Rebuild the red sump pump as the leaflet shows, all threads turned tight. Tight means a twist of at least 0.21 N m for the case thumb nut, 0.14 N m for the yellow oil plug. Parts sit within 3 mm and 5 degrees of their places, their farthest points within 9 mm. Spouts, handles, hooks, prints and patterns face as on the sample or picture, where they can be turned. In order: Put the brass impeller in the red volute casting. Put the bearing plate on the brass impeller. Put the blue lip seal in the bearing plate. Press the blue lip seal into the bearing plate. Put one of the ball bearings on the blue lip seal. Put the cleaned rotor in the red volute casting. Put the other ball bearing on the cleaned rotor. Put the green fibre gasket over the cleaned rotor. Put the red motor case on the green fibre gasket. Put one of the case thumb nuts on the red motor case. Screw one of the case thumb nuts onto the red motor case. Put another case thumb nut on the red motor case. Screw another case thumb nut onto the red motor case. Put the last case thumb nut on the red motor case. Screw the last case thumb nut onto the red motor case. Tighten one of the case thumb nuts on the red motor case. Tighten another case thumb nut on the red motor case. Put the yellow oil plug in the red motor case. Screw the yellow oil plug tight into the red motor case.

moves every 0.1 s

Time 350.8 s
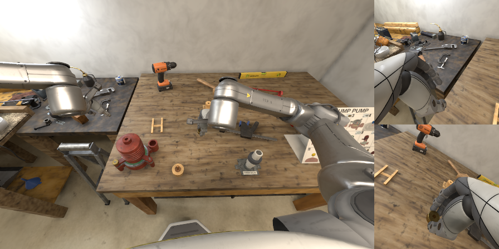C549 R519617343488599500506500600019t516532634i525568635m507567635r489547560e607580322 L411606362524591535582501443031t515473634i525425635m507426635r489456571e365516279

R449504484500496500500t496519494e447476534
R450504482500496500500t496519494e444474530
R451504481500496501500t496519494e442474524
R451505481500496501500t496519494e442473520
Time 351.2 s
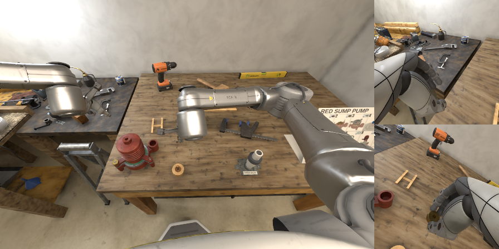C549 R496620336488599500501500600019t516532634i525568635m507567635r489547560e582569336 L411606362524591535582501443031t515473634i525425635m507426635r489456571e366516279

R451505481500496500500t496519494e441483513
R451504481500496500500t496519494e443487508
R454507482499497501500t496519494e447493502
R459512485500497501500t496519494
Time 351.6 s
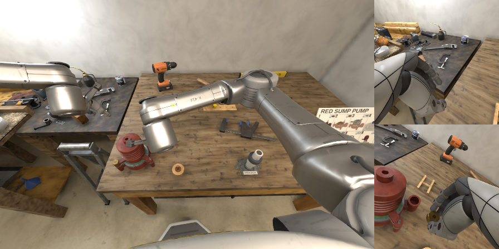C549 R472623328489599499495500600019t516532634i525568635m507567635r489547560e556563340 L411606362524591535582501443031t515473634i525425635m507426635r489456571e366516279

R465517490500497501500t496519494
R475522496t496519494
R485524500t496519494
R492520501t496519494
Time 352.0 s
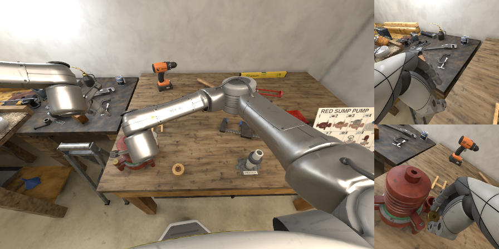C549 R459633326489599499492500600019t516532634i525568635m507567635r489547560e545568338 L411606362524591535582500443031t515473634i525425635m507426635r489456571e366515279

R497513501t496519494
R500505501t496519494
Rt496519494
Rt496519494
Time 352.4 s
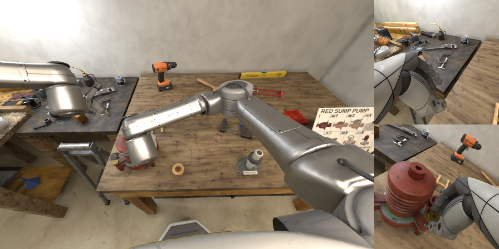C549 R458636326488599499492500600019t516532634i525568635m507567635r489547560e544570337 L411606362524591535582501443031t515473634i525425635m507426635r489456571e366515279

Rt496519494
Rt496519494
Rt496519494
R503499499t496519494
Rt496519494
Rt496519494
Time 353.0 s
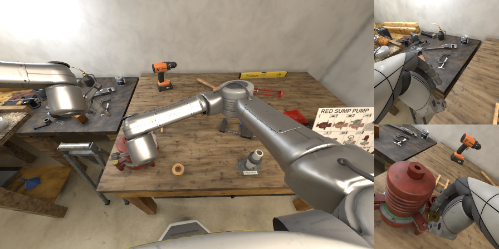C549 R458636326488599499492500600019t516532634i525568635m507567635r489547560e544570337 L411606362524591535582500443031t515473634i525425635m507426635r489456571e366515279

R502499499t496519494
Rt496519494
Rt496519494
R501504499t496519494
R501511499t496519494
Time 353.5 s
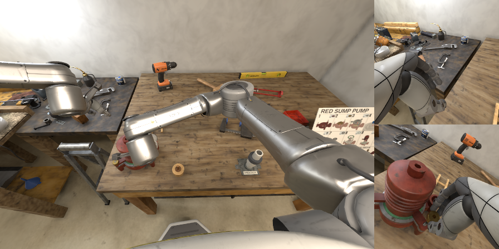C549 R459638326488599499492500600019t516532634i525568635m507567635r489547560e544571337 L411606362524591535582500443031t515473634i525425635m507426635r489456571e366515279

R501516499t496519494e501513496
R502517500t496519494e502514496
R502515500t496519494
R501511499t496519494
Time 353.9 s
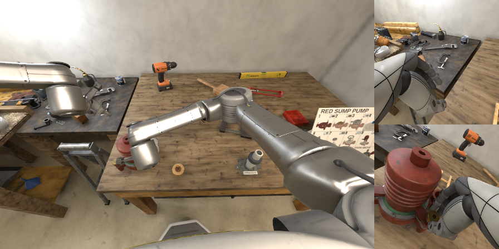C549 R459645327488599499492500600019t516532634i525568635m507567635r489547560e545576336 L411606362524591535582500443031t515473634i525425635m507426635r489456571e366516279

R501505499t495519494
R501501499t495519494
Rt495519494
Rt495519494
Rt495519494
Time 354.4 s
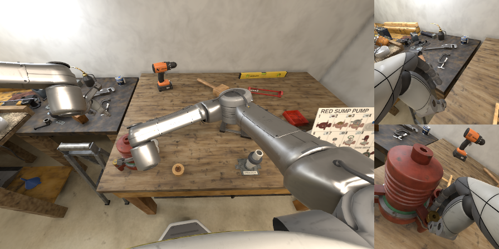C549 R459646327488599499492500600019t516532634i525568635m507567635r489547560e545577336 L411606362524591535582500443031t515473634i525425635m507426635r489456571e366516279

R501501499t495519494
R501505499t495519494
R501505499t495519494
Rt495519494
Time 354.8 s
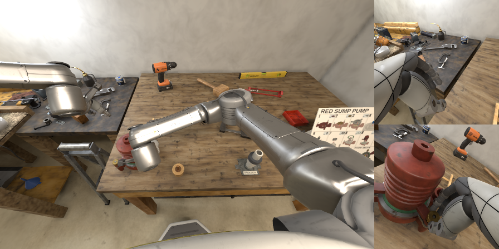C549 R459648327488599499492500600019t516532634i525568635m507567635r489547560e544578335 L411606362524591535582500443031t515473634i525425635m507426635r489456571e366516279

Rt495519494
Rt495519494
R501499498t495519494
Rt495519494
R502499498500504501500t495518495i499491498
R502500497500521504500t495516495i499492498m500492497e482497497
R503501497500538507500t494515495i499492498m500493497e466485497
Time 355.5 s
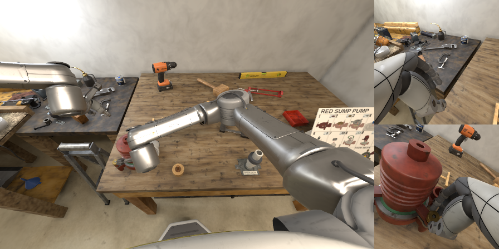C549 R458648326485599501506500600019t516532634i526569635m507567635r489547560e541577335 L411606362524591535582501443031t515473634i525425635m507426635r489456571e366516279

R502501497499544510500t494513496e462480496
R502501497497546510500t494513496i498493498m499493498e465480495
R502500498494546508500t494513496m499494498e474493493
R502500499491545506500t494513496e482498494
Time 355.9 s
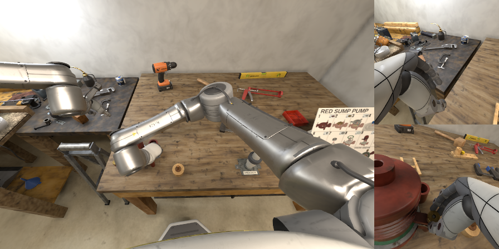C549 R459648327475596511567509574020t515531634i526569635m507567634r489547560e528571333 L411606362524591535582500443031t515473634i525425635m507426635r489456571e366516280

R502501499488544505500t494513496i499494498e488497496
R501500499489540504500t494513496e490495497
R501499500493524503500t494514496m500496499
R501499500497508501500t494514496
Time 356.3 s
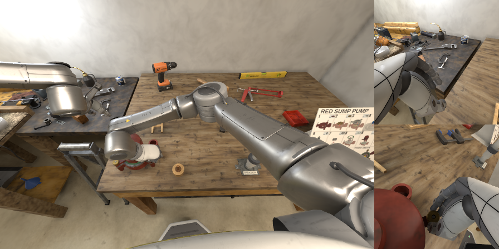C549 R459649326475596511594521527020t515531634i525568635m507566634r489547560e524569332 L411606362524591535582501443031t515473634i525425635m507426635r489456571e366516279

Rt494514496
Rt494514496i499495499
Rt496510497i499496499m500497499
Rt499503500i500499500m500499500
Rt500499500i500501500m500501500
hold
Rt500500499i500501500m500501500
Rt500499500i500501500m500501500
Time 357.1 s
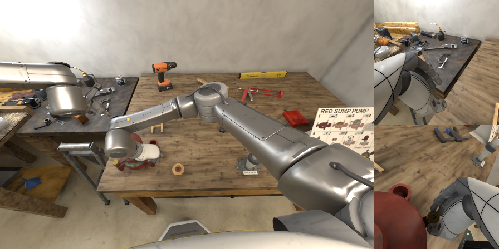C549 R459649326475596510594521526024t515528634i526570635m507568635r489547560e524569332 L411606362524591535582500443031t515473634i525425635m507426635r489456571e366516279

Rt500498500i500503500m500503500
Rm500503500
hold
Rt500501500m500503500r500498504
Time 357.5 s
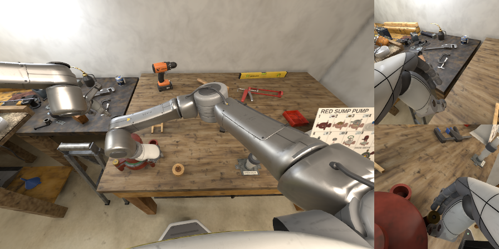C549 R459649326475596510594521526029t515527634i526572635m507571635r489547560e524569332 L411606362524591535582500443031t515473634i525425635m507426635r489456571e366516279

R501499499502495500500t500501500i500501500r500499505
R501500499507476498500r500499506
R501500498510462496500i500501500r500499506
R502498498507473497500i500501500m500501500r500499505
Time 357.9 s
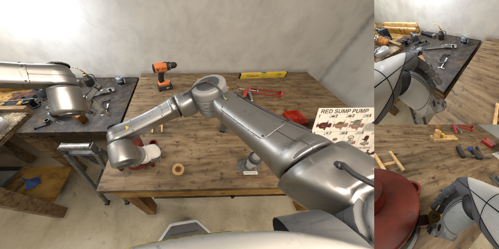C549 R459649326475596511579514560029t515528634i526573635m507573635r489545568e523564332 L411606362524591535582500442031t515473634i525425635m507426635r489456571e366516279

R502498499503491499500r500498504
hold
hold
R505500495r500500501
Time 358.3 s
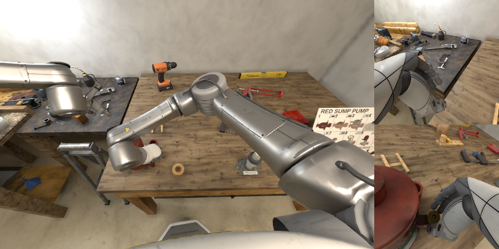C549 R459649326475596511577513563030t515528634i526574635m507574635r489543571e522562333 L411606362524591535582500443031t515473634i525425635m507426635r489456571e366516279

R509500491
R512498497
R512497505
R504498508
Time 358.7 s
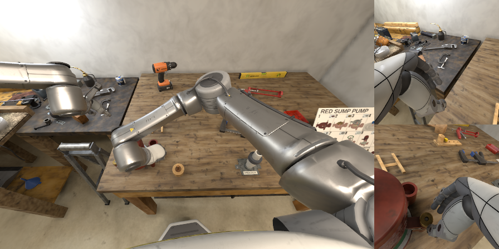C549 R463649326475596511577513563033t514525634i526574635m507574635r489543571e525562334 L411606362524591535582501443031t515473634i525425635m507426635r489456571e366516280

R495499506t500501500m500500501
R492499507500500500500
R493499510t501505499
R495500512t501507499
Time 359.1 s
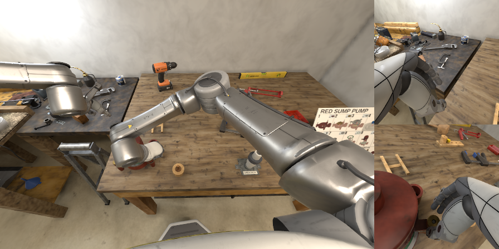C549 R460648329475596510576513563036t514521635i526574635m507574636r489543571e524562334 L411606362524591535582500443031t515473634i525425635m507426635r489456571e366516280

R497500511t502509499
R491499499t502510499
R486499487t502511499
R492499484t501506499
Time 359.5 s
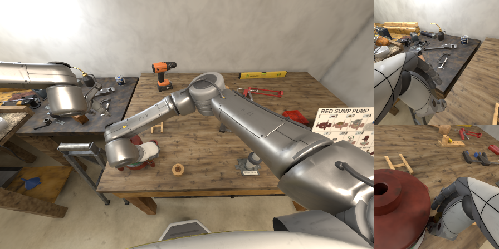C549 R455649328475596511577513563028t515531634i526574635m507577636r489543571e520562332 L411606362524591535582500442031t515473634i525425635m507426635r489456571e366516279

R502499487t500499500
R507499487t499496500
R509499488t499496501m499493498
R509499488m499492497
